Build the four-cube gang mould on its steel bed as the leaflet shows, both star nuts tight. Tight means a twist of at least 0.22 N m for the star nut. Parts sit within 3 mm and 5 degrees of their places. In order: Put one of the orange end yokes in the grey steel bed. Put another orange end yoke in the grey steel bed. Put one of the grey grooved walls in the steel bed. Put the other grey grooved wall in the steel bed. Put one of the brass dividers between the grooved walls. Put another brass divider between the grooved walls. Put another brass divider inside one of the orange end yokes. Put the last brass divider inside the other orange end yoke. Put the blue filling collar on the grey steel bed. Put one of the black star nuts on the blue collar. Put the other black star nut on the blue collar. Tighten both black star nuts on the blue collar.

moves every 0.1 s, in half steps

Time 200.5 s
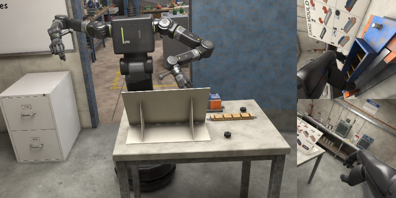C525 R362610660525589462514458410026t514526625i523568626m506567625r490540566l479539559e332572775 L548671637560580499503500600071t515496625i524410626m507410626r490460562l479461557e584622707

L501462498r500500502l500500502
L500464500r500500502
L503476499r500500502l500500501
L503490499r500500502l500500501
hold
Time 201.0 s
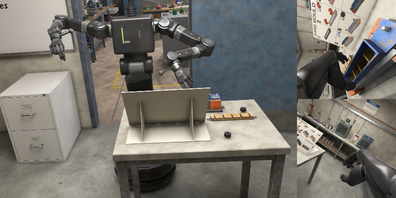C525 R362610660525589462514458410026t514526625i523568626m506567625r490540566l479539559e332572775 L548665637560580499503499600071t515496625i524410626m507410626r490460566l479461559e585620706

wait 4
L501502498
hold
hold
L501500498
hold
hold
L491496495500502504500t500496500i500505500m500505500
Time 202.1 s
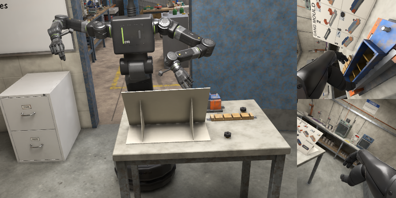C525 R362610660525589462514458410026t514526625i523568626m506567625r490540566l479539559e332572775 L548665636560580499503499600070t515496625i524410626m507410626r490460566l479461559e585620706

L480492491499508506500t500490500i500510500m500511500
L461486483500514512500t499500500i499500500m500500499
L448482478501520514500t500492500i499503500m500504499r500500499l500499499
L436476472502524517500t500499500m500504500r499500500l500499500
L428474470503528520500t500498500i500504500m500505500
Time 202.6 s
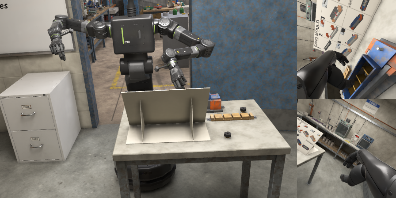C525 R362610660525589462514458410026t514526625i523568626m506567625r490540566l479539559e332572775 L535661631549587491518500598054t515488625i523418626m507420625r490460565l478461559e582620703

L426474469505528521500t500497500i500504500m500503500r500500501
L426474469506528522500t501488499i500505500m500505499r500500499l501500499e482492470
L434476471507526520500t500500499i500502500m500501500r501500500l501500500
L442478473505522516500t500501500
L456486481504516514500r500500501
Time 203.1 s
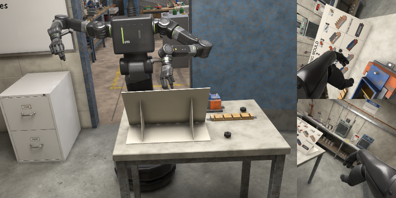C525 R362610659525589462514458410026t514526625i523568626m506567625r490540566l479539559e332572775 L517656624532594487540499592048t515485624i523422626m507422625r491460566l479461559e577619696

L471490486501512510500
L488494493502506505500
hold
hold
hold
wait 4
